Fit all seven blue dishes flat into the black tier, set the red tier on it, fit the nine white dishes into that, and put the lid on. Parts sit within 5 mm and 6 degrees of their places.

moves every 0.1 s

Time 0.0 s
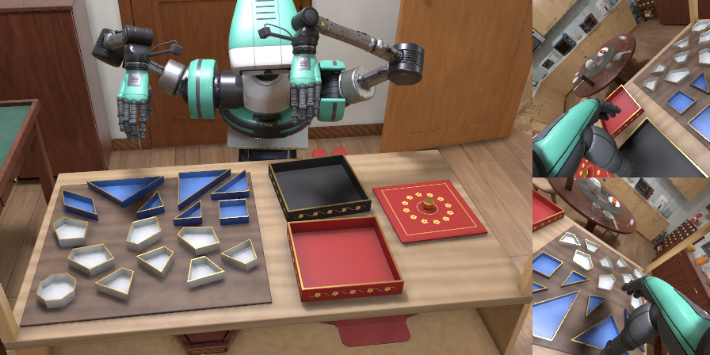C536 R422685562500600501497501400096t515488623i521606624m504606625r487607622l472604602e382670653 L521673563500600500503500600096t515512623i521394624m504394625r487393622l472396602e598661604

hold
R500497501 L500497501
R500492502e500492502 L500492502e498499495
R500485502499500500500e500484505 L500485503499500500500e497496492
R500479503e501474507 L500480503e497490494
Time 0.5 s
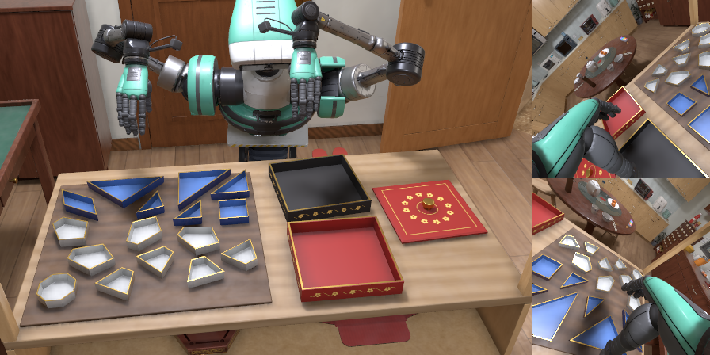C536 R422680562500600500497500400096t515488623i521606624m504606625r487607622l472604602e383667654 L521668563500600499503501600096t515512623i521394624m504394625r487393622l472396602e597660602

R500476503e502469508 L500477503e497485497
R500472502e504465507 L500472502e495482499
R501472500e504466506 L500472500e495482500
R500476500e503469506 L500476500e496483501
R500478499499500500500e502471506 L500479500e498483502
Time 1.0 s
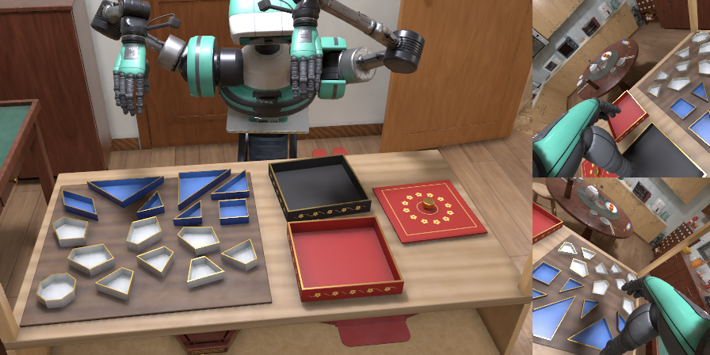C536 R422668563500600500497500400096t515488623i521606624m504606625r487607622l472604602e385650658 L521656564500600499503501600096t515512623i521394624m504394625r487393622l472396602e595651602

R500478500e502471506 L500479500499500500500e498482503
R500479500e502471505 L500479500e499482503
R500479500e502470505 L500479500e498481503
R500477500e503469504 L501477500e497480503
R500477500500500500500e503469504 L500477499e497480503
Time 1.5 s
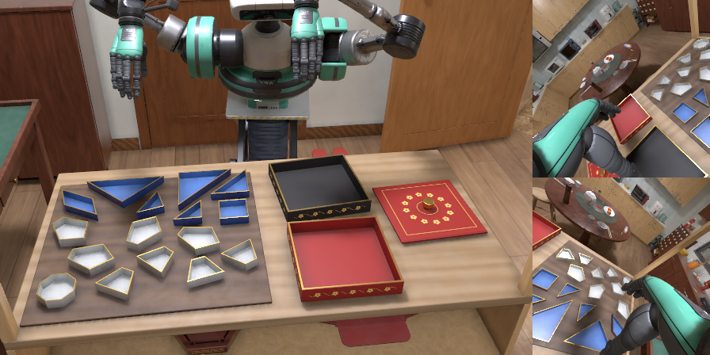C536 R422655563500600499497499400096t515488623i521606624m504606625r487607622l472604602e386634660 L521643564500600499503501600096t515512623i521394624m504394625r487393622l472396602e594642604

R500478500e503470503 L500478499e497481503
R500479499e503471503 L500479499e497481503
R500478499e503472502 L500479499e496482502
R500480499e503473502 L500480500501500500500e496483502
R501480499500500500500e503474502 L500480500e496483502
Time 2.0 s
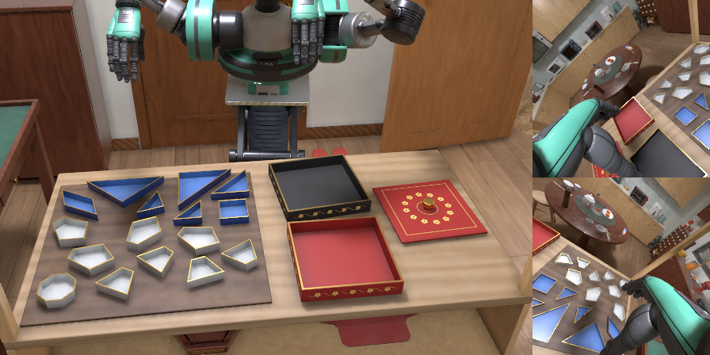C536 R422644563500600500497500400096t515488623i521606624m504606625r487607622l472604602e387619662 L521632564500600500503500600096t515512623i521394624m504394625r487393622l472396602e592632605

R500481499e502476501 L500481499e497485501
R500479499e502475501 L500480498e495486500
R500481499501500500500e502475501 L500481499e495487500
R500485499e501477500 L500485499e496489500
R500491499e499484500 L500491499e497494498
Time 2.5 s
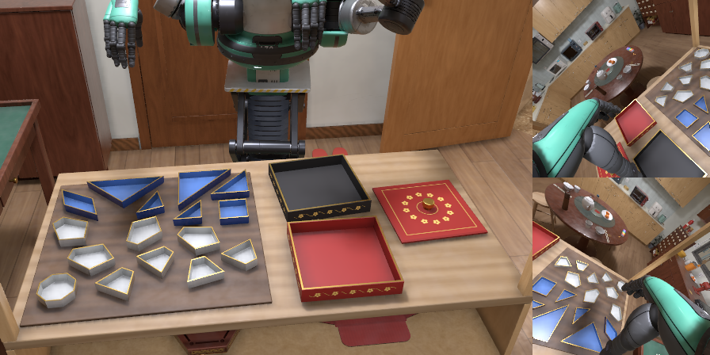C536 R422635562500600501497501400096t515488623i521606624m504606625r487607622l472604602e389606662 L521623563500600500503500600096t515512623i521394624m504394625r487393622l472396602e590625605

Le497501497
L500500499501500499500
hold
L500499500500500500500
hold
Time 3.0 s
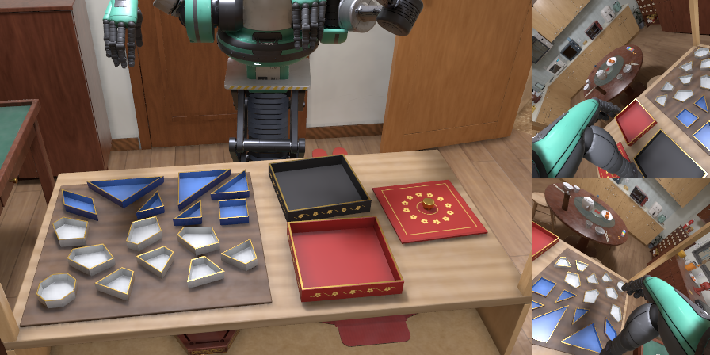C536 R422635562500600501497501400096t515488623i521606624m504606625r487607622l472604602e388605662 L521623562500600501503499600096t515512623i521394624m504394625r487393622l472396602e589625604

R501498501
B498499508
B496496522
B493492539
B490489554
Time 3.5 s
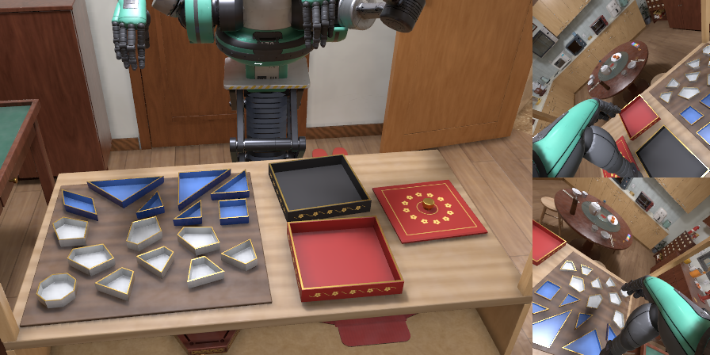C536 R428635559500600501503501400096t515488623i521606624m504606625r487607622l472604602e388604657 L527624565500600500497500600096t515512623i521394624m504394625r487393622l472396602e592625611

B488487565
B488486570
B488485571
B488486568
B489488560
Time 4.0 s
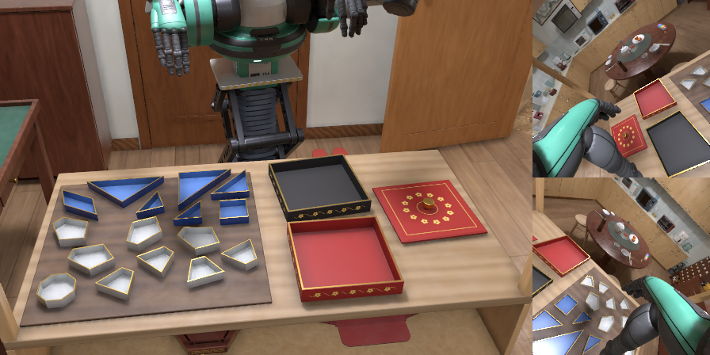C536 R451635550500600501527501404096t515488623i521606624m504606625r487607622l472604602e389604636 L545623580500600500473500596096t515512623i521394624m504394625r487393622l472396602e598625640

L500499500 B492491546
B495494530
B498498514
hold
hold
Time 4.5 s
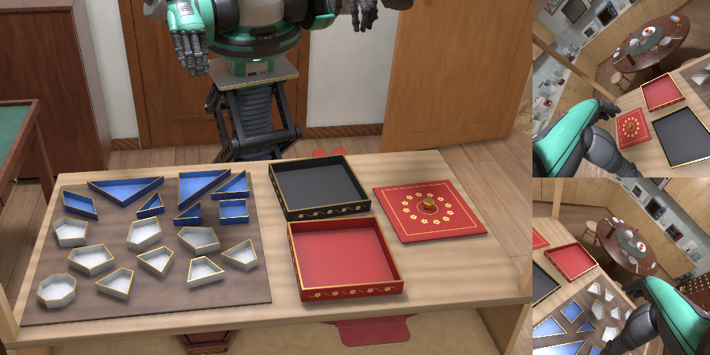C536 R461635548500600501536501407096t515488623i521606624m504606625r487607622l472604602e391604627 L552623587500600500464500593096t515512623i521394624m504394625r487393622l472396602e598625652

hold
hold
hold
hold
Ri501500500r500492501l500499501
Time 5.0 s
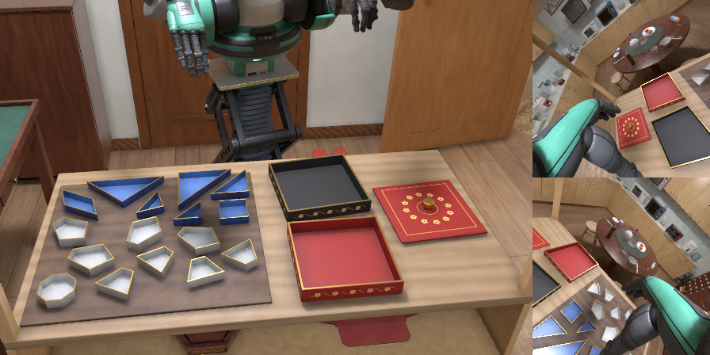C536 R461635549500600501536501407096t515488623i521606624m504606625r487607622l472604602e391604627 L552623587500600500464500593096t515512623i521394624m504394625r487393622l472396602e598625652

Ri502500500m501500500r500462496l502480507
Rm502500500r502438471l505448498
Ri502500500m502500500r503449450l507439471
Rr503477453l505462452
Rl502489465
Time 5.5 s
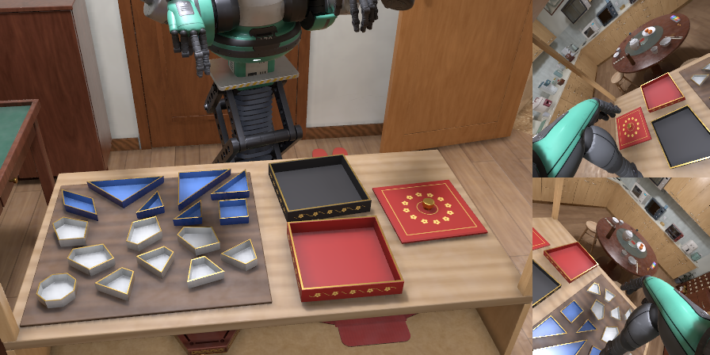C536 R461635548500600501536501407096t515488623i524605624m506606625r490540575l479538576e391604627 L552623587500600500464500593096t515512623i521394624m504394625r487393622l472396602e598625652

Rr500500492l500501484
hold
R500501500r500500499
R499507499500499500500r500500499l500500499
R497517497500497500500
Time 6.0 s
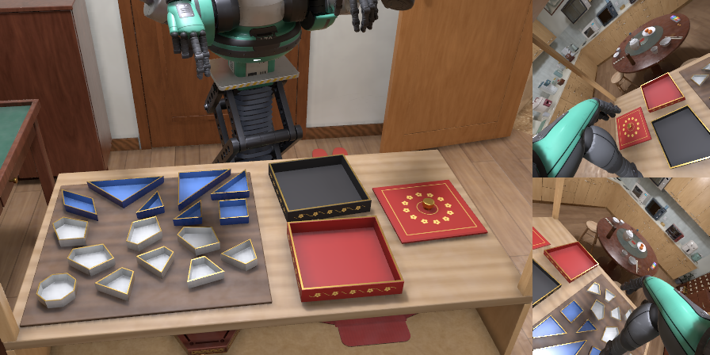C536 R461637548500600501537501407096t515488623i524605624m506606625r490540566l478539560e391605627 L552623587500600500464500593096t515512623i521394624m504394625r487393622l472396602e598625652

R495530494500495501500e490520492 L500500500
R495542493500493501500e486530489
R495552495500490500500e484538489
R497560499499488499500e482545492
R500566504499487498500e482551495
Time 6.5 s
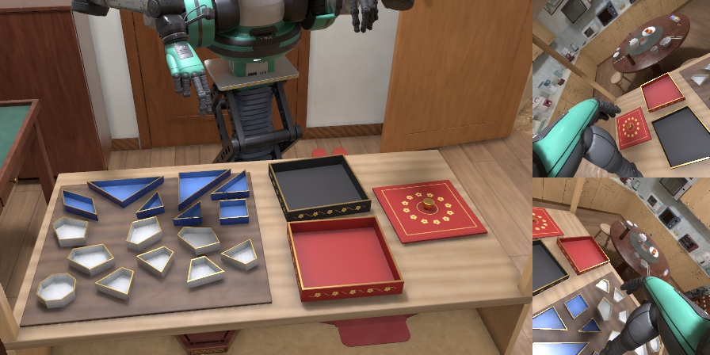C536 R459662546499600500551500414096t515488623i524605624m506606625r490540566l478539560e384621623 L552623587500600500464500593096t515512623i521394624m504394625r487393622l472396602e598625652

R505567510498487497500e484557498
R509565516496486496500
R513561521495486495500
R516553524494487494500
R518544527493489493500e496555519
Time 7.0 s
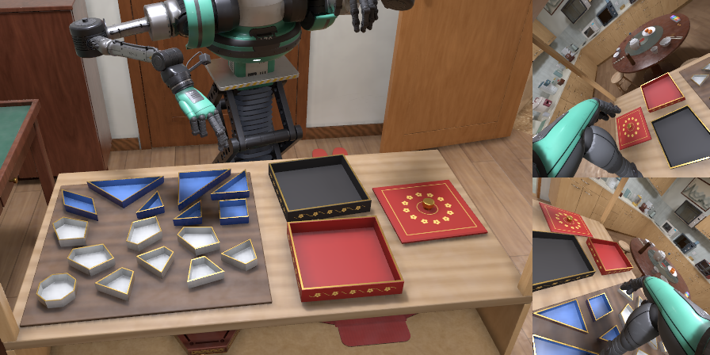C536 R464691554507600494569491428096t515488623i524605624m506606625r490540566l478539560e377651626 L552623587500600500464500593096t515512623i521394624m504394625r487393622l472396602e598625652

R518535527493491493500
R517526525493492493500
R515518521494494494500
R512512517495496495500e502525518
R508507512496497497500e503519513
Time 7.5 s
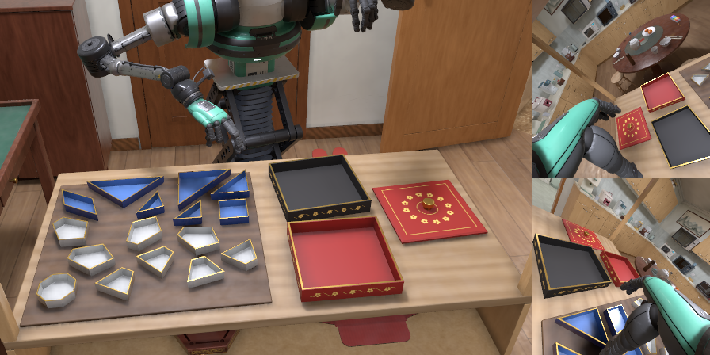C536 R473704566520597484575475439096t515488623i524605624m506606625r490540566l478539560e376670637 L552623587500600500464500593096t515512623i521394624m504394625r487393622l472396602e598625652

R504503506498498498500
R501501502
hold
hold
R501506500t500504501i500493501m500496500
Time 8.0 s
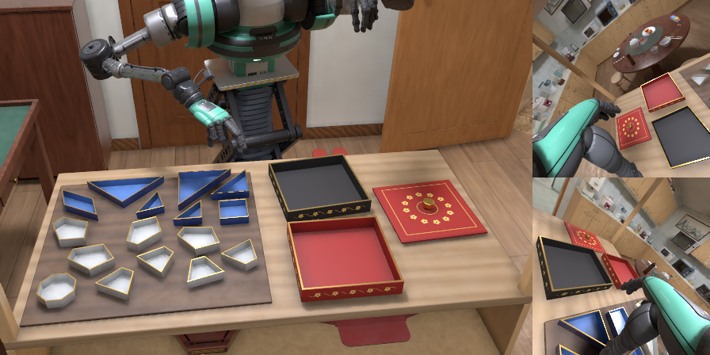C536 R474705567522596483576472441096t515488623i524605624m506606625r490540566l478539560e377673639 L552623587500600500464500593096t515512623i521394624m504394625r487393622l472396602e598625652

R501514500t500509501i500488501m500491500
R501524499t500511501i500486500m500488500
R501531499t500513500i500489500m500488500
R502533499t500512500i500488500m500488500
R502531500t500512500i500487500m500488500
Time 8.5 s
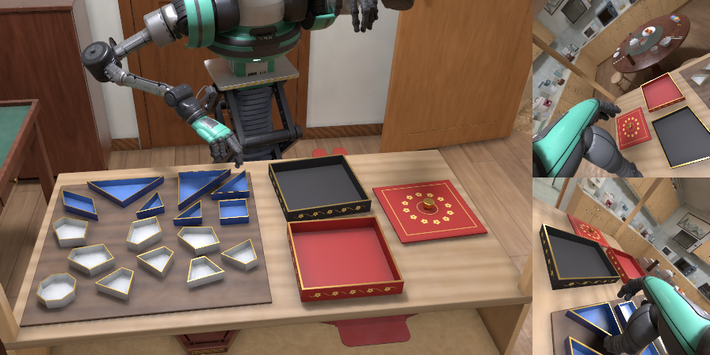C536 R475719567521596483576473441064t515506624i524583625m506588625r490540566l478539560e378675639 L552623587500600500464500593096t515512623i521394624m504394625r487393622l472396602e598625652

R501524500500501500500t500513500i500488500m500488500
R501516500t500512500i500488500m500488500
R500508500t500510500i500488500m500488500
Rt500509500i500488500m500488500
Rt500509500i500494500m500488500
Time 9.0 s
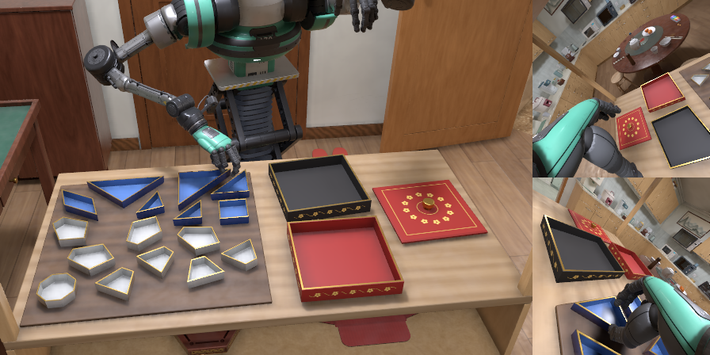C536 R475725567521596483575473440031t515522624i524565626m506570625r490540566l478539560e379678640 L552623587500600500464500593096t515512623i521394624m504394625r487393622l472396602e598625652

Rt500510500i500495500m500495500
Rt500504500m500495500
Rt500504500
Rt500502499i499498499m500498499
R500501500t500501500i499500500m500499500
R499506500501499500500t500503499i500499499m500498499
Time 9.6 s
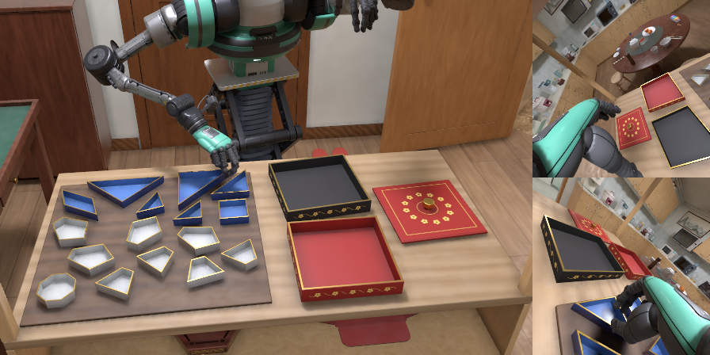C536 R475725567521596483575473440015t515531624i523560625m506561625r490540566l478539560e379678640 L552623587500600500464500593096t515512623i521394624m504394625r487393622l472396602e598625652

R499512500t501510497i500496498m500495498r500500498l501500498
R499519500t501517495i499492498m500492497r500500497l501500497
R499522500t501516495i499493498m500493497r500500497
R499517500t499492503i501505502m500505502r500500502l500500501
R499510500r500500502
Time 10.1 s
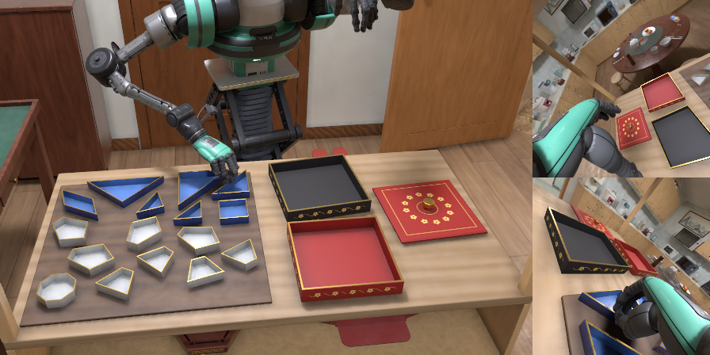C536 R475733567522596484576473441000t516546620i523556624m506555623r490540564l479539558e380680640 L552623587500600500464500593096t515512623i521394624m504394625r487393622l472396602e598625652

Rt499484505
Rt499492502r500500501
Rt500498500
hold
Rt500501500
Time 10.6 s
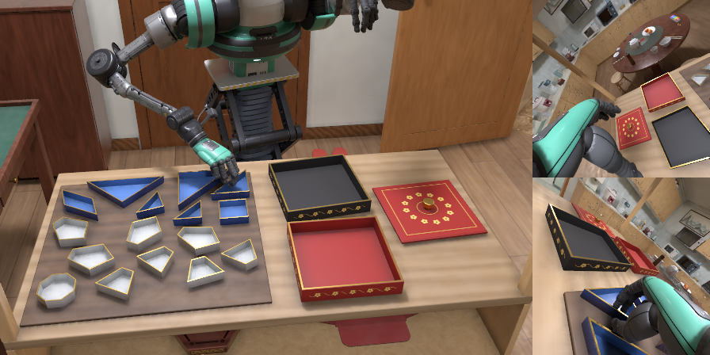C536 R474735567521596484576473441014t515532624i524560625m506561625r490540566l479539559e380681640 L552623587500600500464500593096t515512623i521394624m504394625r487393622l472396602e598625652

hold
hold
R500499500
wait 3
Rt500505500i500495500m500496500
Rm500495500
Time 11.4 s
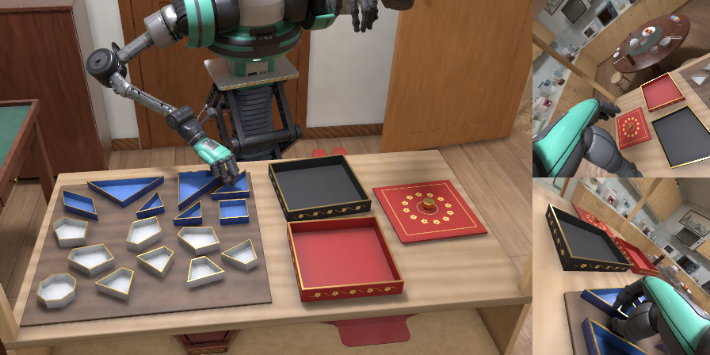C536 R474735568521596484576473441011t515534625i524559626m506560625r490540566l479539559e380681640 L552623587500600500464500593096t515512623i521394624m504394625r487393622l472396602e598625652

Rt500505500i500494500m500495500
Rt500505500i499499500m500495500
Rt500505500m500495500
Rt500501500i500499500m500497500
Rt501507497i499495499m500497498r500500499
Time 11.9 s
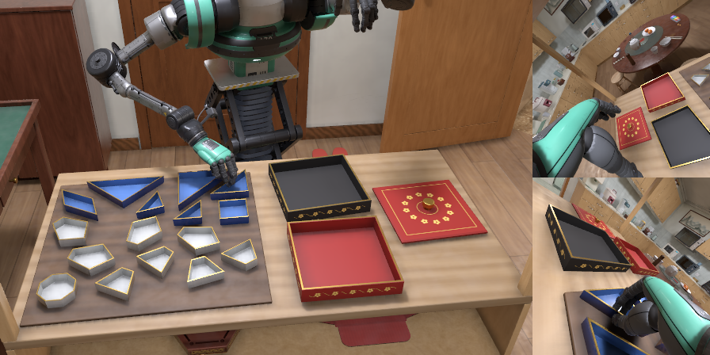C536 R474735568522596484576473441001t515539625i524556626m506555626r490540566l479539559e380681640 L552623587500600500464500593096t515512623i521394624m504394625r487393622l472396602e598625652

Rt501514494i498491497m500494496r500500497l500500498
Rt502520491i498489495m499491494l501500497
Rt502519492i498490496r500500497
Rr500500497l501501497
Rr500500497
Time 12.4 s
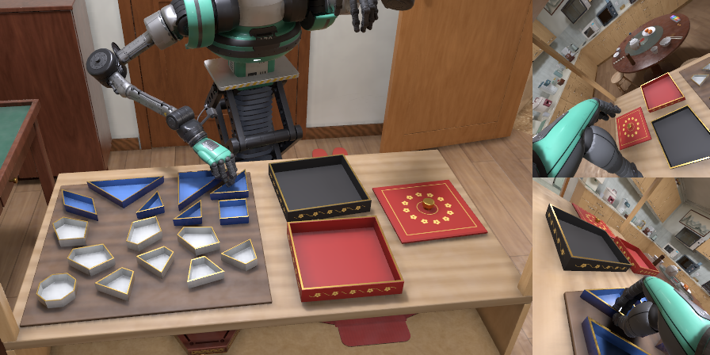C536 R474735568521596484576473441000t515541624i523554625m506554625r491540562l479539556e380681640 L552623587500600500464500593096t515512623i521394624m504394625r487393622l472396602e598625652

R501496500m500491496r500500497l500500498
R501488500r500500497l500500498
R501478500
R504468500500503500500r499501498l500501498
R509466499500507500500
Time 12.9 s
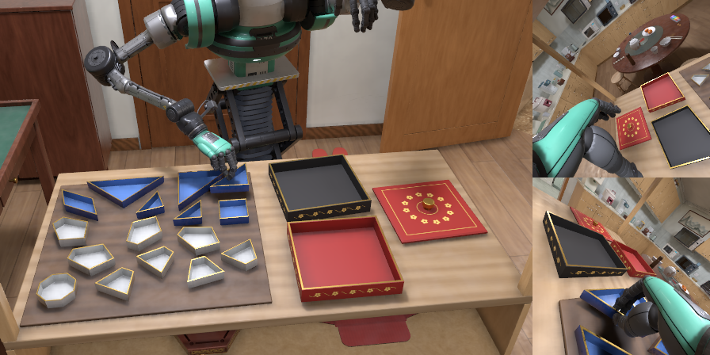C536 R475727567521596484575473440000t515541624i523554625m507554625r490540558l479540553e379679640 L552623587500600500464500593096t515512623i521394624m504394625r487393622l472396602e598625652

R517475496500513500500
R523487493500518500500r500501499l500501499
R526495491500521500500
R526498492500521500500
R525499492499520500500r500502499
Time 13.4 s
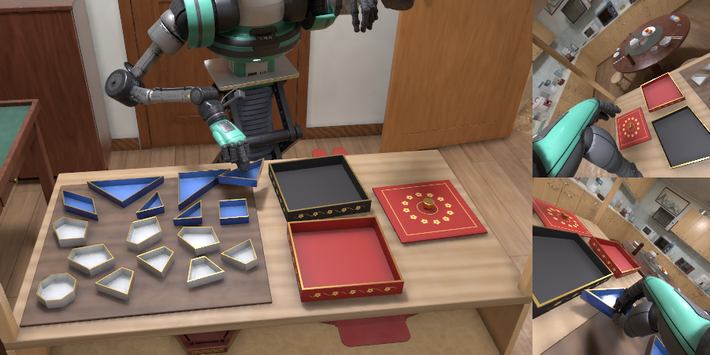C536 R486720564515597479553474419000t515541624i523554625m507554625r490541557l478542551e395699637 L552623587500600500464500593096t515512623i521394624m504394625r487393622l472396602e598625652

R525499492499520500500
R526499492500520500500
R526500492500520500500
R525500492499520500500
R525500492499521500500
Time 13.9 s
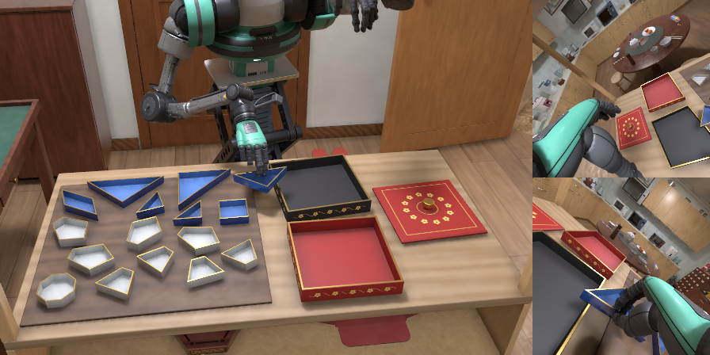C536 R499720559507596474521474406000t515541624i523554625m507554625r490543556l478542551e421712633 L552623587500600500464500593096t515512623i521394624m504394625r487393622l472396602e598625652

R525499492500521500500
R526499492500520500500
R526499492500520500500e544497483
R526500492500520500500e539491478
R525499491499520500500e541489481
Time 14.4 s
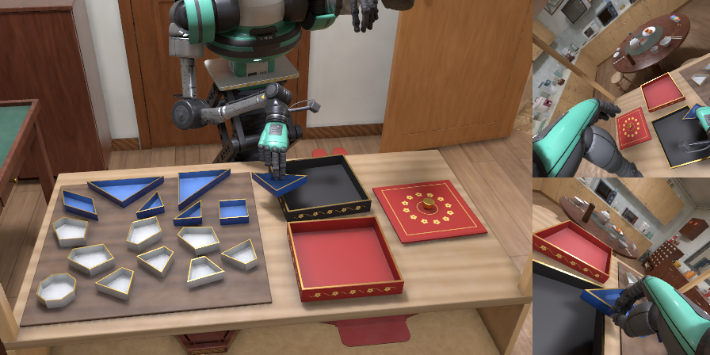C536 R512720555497596474486474405000t515541624i523554625m507554625r490543556l478542551e446713626 L552623587500600500464500593096t515512623i521394624m504394625r487393622l472396602e598625652

R525499491500520500500
R525500491500520500500
R524500492500519500500e541480487
R522501493500517500500e532477483
R517503494500513500500e524479485
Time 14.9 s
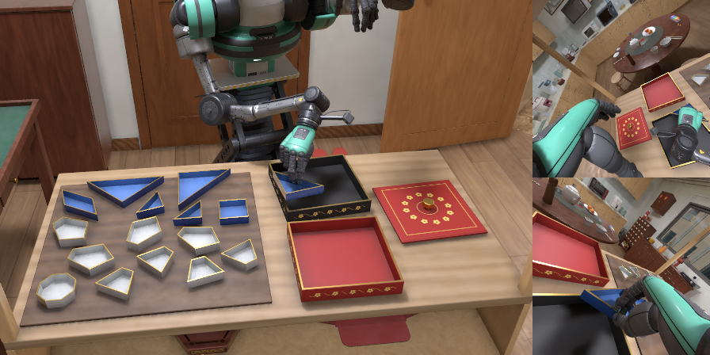C536 R524720551488596476455473415000t515541624i523554625m507554625r490543556l478542551e467704619 L552623587500600500464500593096t515512623i521394624m504394625r487393622l472396602e598625652

R511508496500509500500e515487491
R506508499500505500500e508493495
R502505500
Rm499490495
hold
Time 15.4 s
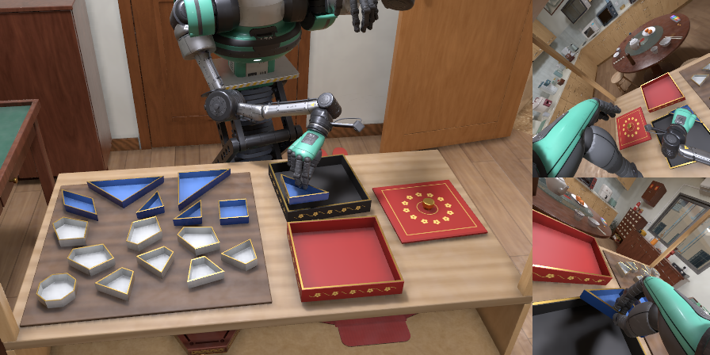C536 R528723550485596477447473420000t515541624i523554625m507553625r490543556l478542551e472700617 L552623587500600500464500593096t515512623i521394624m504394625r487393622l472396602e598625652

hold
R502503501498499501500
R503506502497498502500e497500498
R503509502e496499496
R500510500e496499496
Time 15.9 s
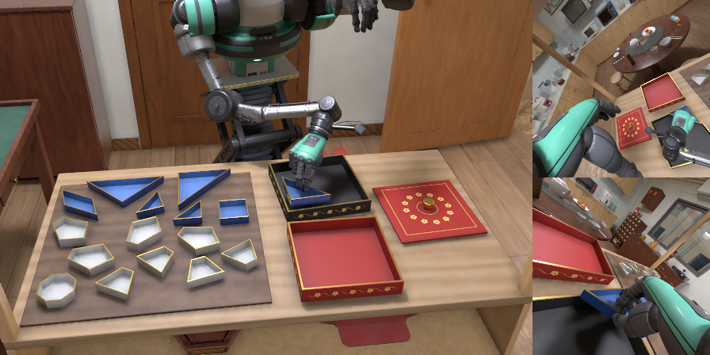C536 R529726551484595474449470419000t515541624i523554625m507553625r490543556l478542551e471700616 L552623587500600500464500593096t515512623i521394624m504394625r487393622l472396602e598625652

R499512500e496500498
R499513500e496500498
R500513501e497499498
R500513500e497499497
R498510497e496499496
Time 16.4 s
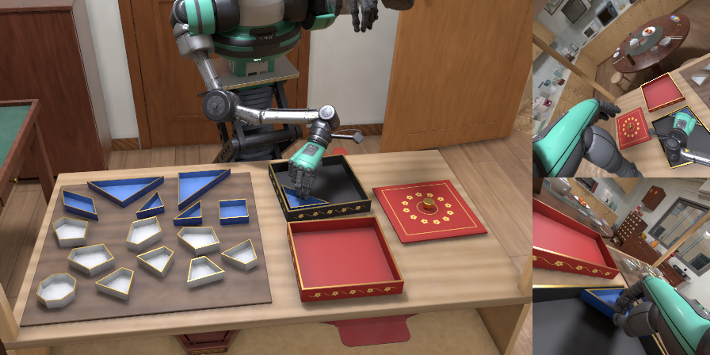C536 R528732551484595474449470419000t515541624i523554625m507553625r490543556l478542551e469700615 L552623587500600500464500593096t515512623i521394624m504394625r487393622l472396602e598625652

R496507494e495498495
R497504495e496497494
R499502499e497497495
Rt502518493i499491497m498490494
hold
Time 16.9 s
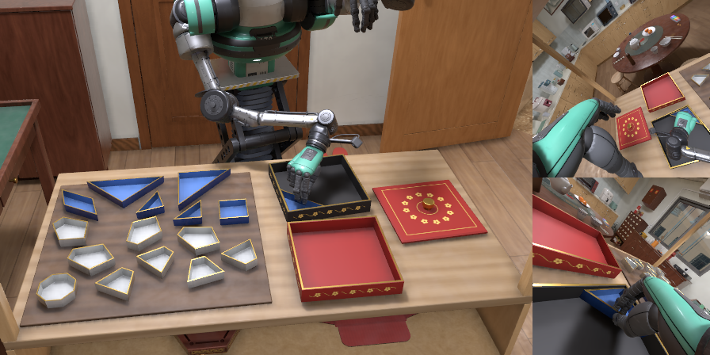C536 R527735549484595474449470419000t515541624i524553626m507553625r490543556l478542551e468699613 L552623587500600500464500593096t515512623i521394624m504394625r487393622l472396602e598625652

hold
R500500500t501514495i498494498m499492496
Rt500505498i499498499m500497499
Rt500499500i500501500m500501500
Rt500499500i500501500m500501500
Rt500499500i500502500m500502500
Rt500498500i500502500m500502500
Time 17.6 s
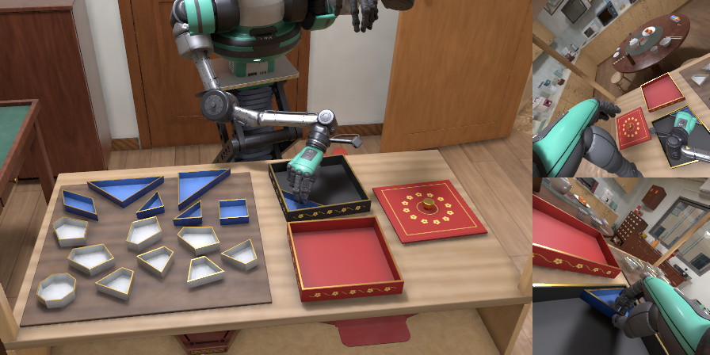C536 R527735549484595474449470419002t516538624i524555626m507555625r490543556l478542551e468699613 L552623587500600500464500593096t515512623i521394624m504394625r487393622l472396602e598625652

Rt500495500i500506500m500505500r500499501l500499501
Rt500494500r500499502l500498504
Rt500497500r500498506l500499503
Ri499501500m499502500r500499504l501499505
R500498500m499501500
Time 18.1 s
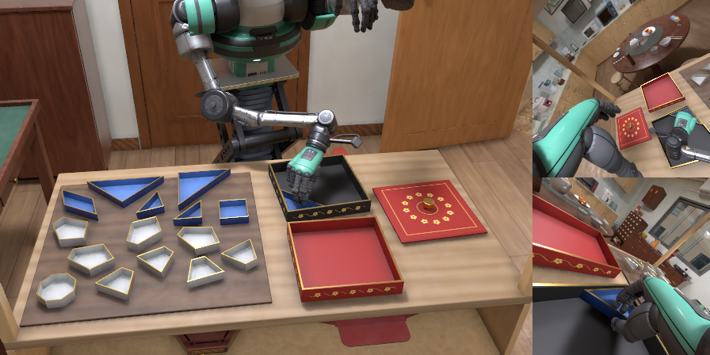C536 R527735549484595474449470419013t515533624i524561626m507560625r490541561l478540555e468699613 L552623587500600500464500593096t515512623i521394624m504394625r487393622l472396602e598625652

R500491500r500498503l501499504
R499482500r500498503l500500502
R494472501r500499503l500500502
R486468503500499500500
R470477506r500501501
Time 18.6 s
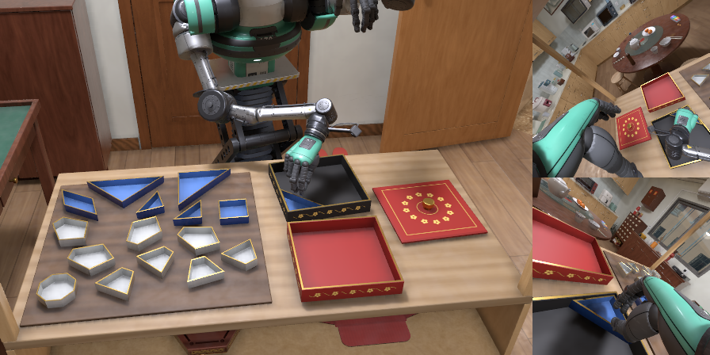C536 R525725549485595474450470419013t515533624i523561626m506561625r490539565l479539559e465698611 L552623587500600500464500593096t515512623i521394624m504394625r487393622l472396602e598625652

R454490509500499500500r500501501
R445498510500499500500e445513501
R443499510501498500500e443509504
R444500510e444506507
R445500510501499501500e445503511
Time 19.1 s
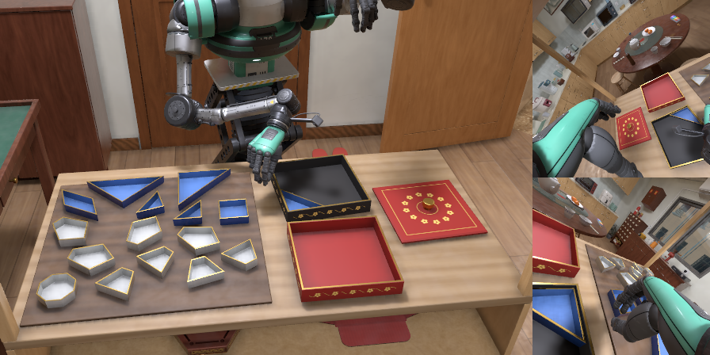C536 R499722554486596474452471417013t515533624i523561626m506561625r490540566l479539560e438704612 L552623587500600500464500593096t515512623i521394624m504394625r487393622l472396602e598625652

R445501510501499501500e444499513
R444500509500498500500
R444500507
R444500506501499500500
R444500505501499501500
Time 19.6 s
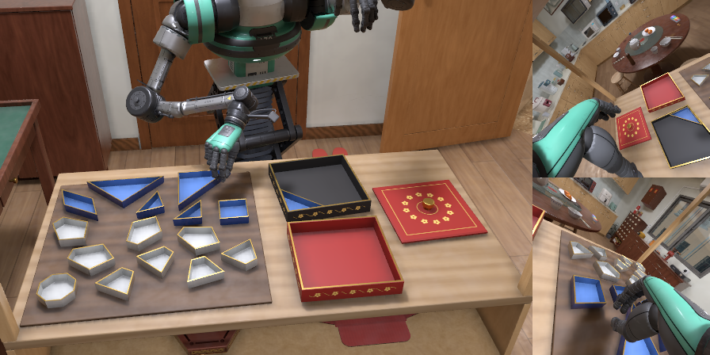C536 R470722558487596474454471416013t515533624i523561626m506561625r490540566l479539560e409700621 L552623587500600500464500593096t515512623i521394624m504394625r487393622l472396602e598625652

R444500504501499501500e444467520
R444500502501499500500e444457519
R447500501500498500500e449448518
R458500501
R470498500
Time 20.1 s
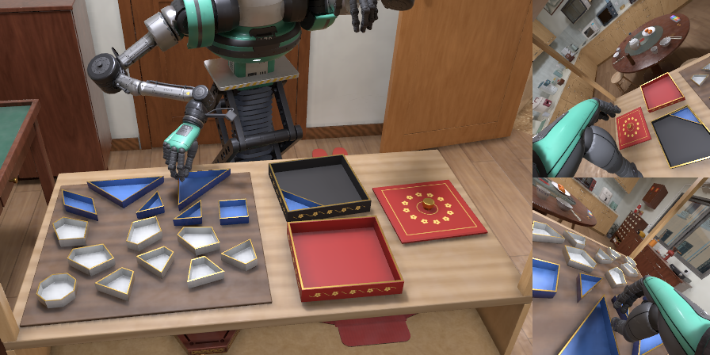C536 R443722559488596474456472415013t515533624i523561626m506561625r490540566l479539560e382678630 L552623587500600500464500593096t515512623i521394624m504394625r487393622l472396602e598625652

R475499499501500500500
R476500499e485455500
R479500499501499500500e489462502
R480500498
R479500498500499500500
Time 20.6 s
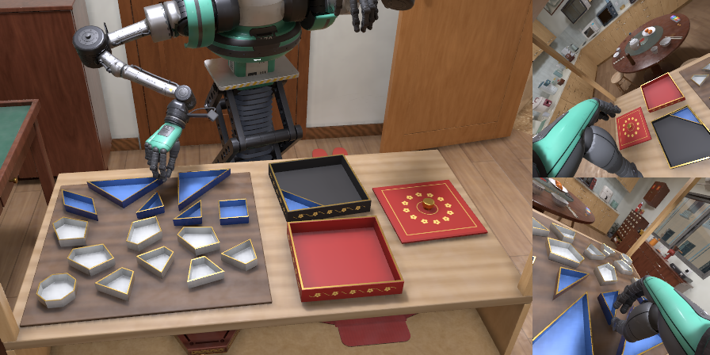C536 R431722558488596475457473414013t515533624i523561626m506561625r490540566l479539560e375660632 L552623587500600500464500593096t515512623i521394624m504394625r487393622l472396602e598625652

R478499498e494518532
R477499498e496516530
R475499497500499501500e498513529
R463500495e499514538
R451499493500499500500e502518545
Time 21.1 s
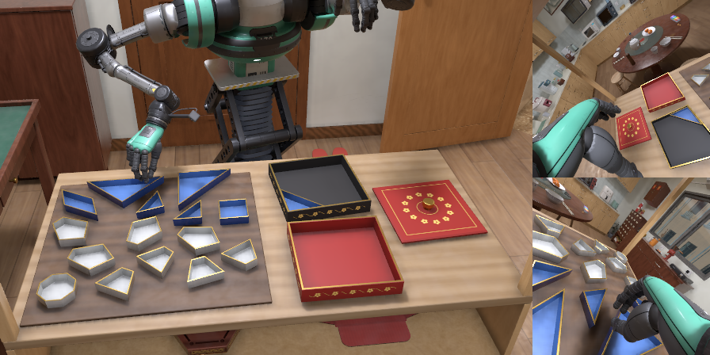C536 R417722556488596476459473413013t515533624i523561626m506561625r490540566l479539560e373669650 L552623587500600500464500593096t515512623i521394624m504394625r487393622l472396602e598625652

R444500492500499500500e506521544
R444499492500498500500e509521537
R445499491e507514527
R446500491499498500500e507512518
R452502492e504506510
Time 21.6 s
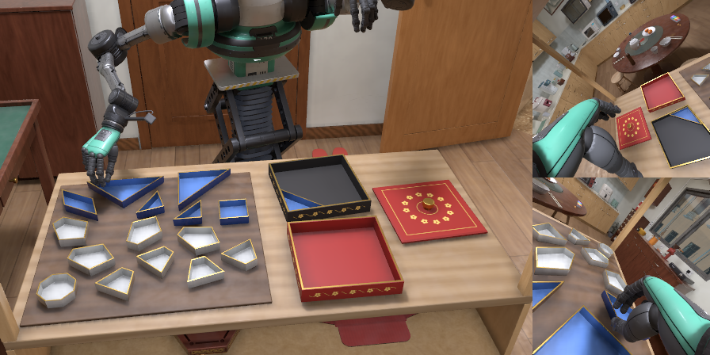C536 R389722552490597476461474412013t515533624i523561626m506561625r490540566l479539560e376677666 L552623587500600500464500593096t515512623i521394624m504394625r487393622l472396602e598625652

R462503494
R476508496500500501500
R489510498
R497507499
R500503500500500500500
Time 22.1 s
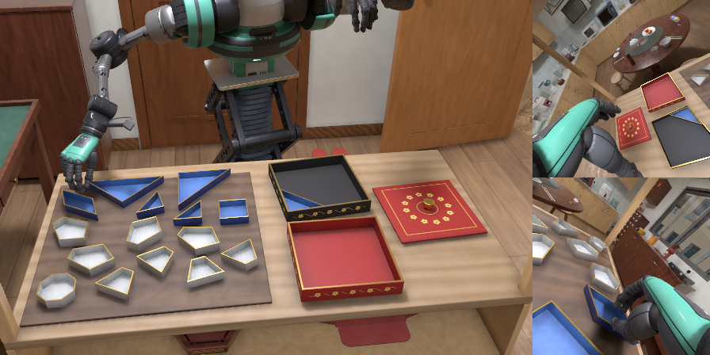C536 R377726550489596476462474411013t515533624i523561626m506561625r490540566l479539560e377677667 L552623587500600500464500593096t515512623i521394624m504394625r487393622l472396602e598625652

hold
hold
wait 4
R500504500
R499510501
R498517501
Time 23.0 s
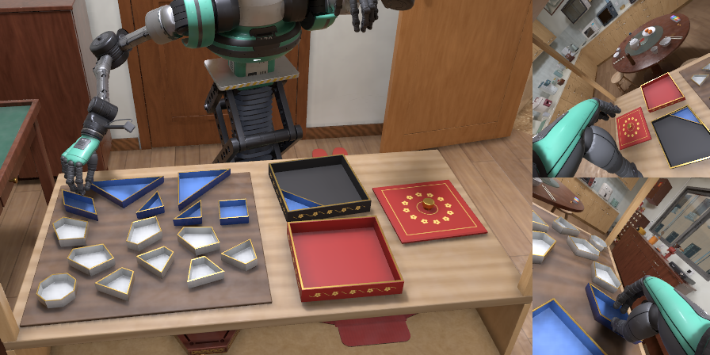C536 R377728550489596476462474411013t515533624i523561626m506561625r490540566l479539560e377678667 L552623587500600500464500593096t515512623i521394624m504394625r487393622l472396602e598625652

R498521501
R499517500
R500511500
R500505500
hold
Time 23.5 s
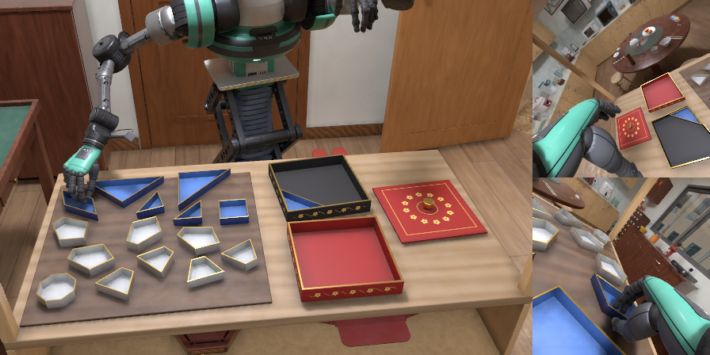C536 R377735550489596476462474411013t515533624i523561626m506561625r490540566l479539560e378681667 L552623587500600500464500593096t515512623i521394624m504394625r487393622l472396602e598625652

hold
Rt500502500i500496499m500497500
Rt500505500i500493499m500495500
Ri500494500m500495500
Rt500504500i500496500m500495500
Rt499504500i500495500m500495500
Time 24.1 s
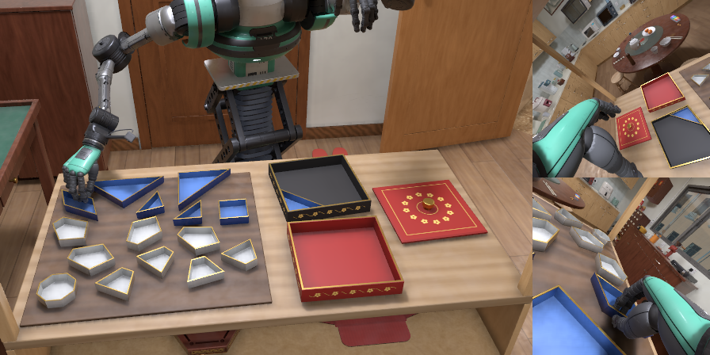C536 R377735550489596476462474411003t516538624i524555626m506555625r490540566l479539560e378681667 L552623587500600500464500593096t515512623i521394624m504394625r487393622l472396602e598625652

Rt499503500m500495500
Rt500507497i499496498m500497498l500500499
Rt502514494i498494497m500495496r500500497l500500497
Rt503520491i498492495m499492494l501500497
Rt502519492i498491496r500500497
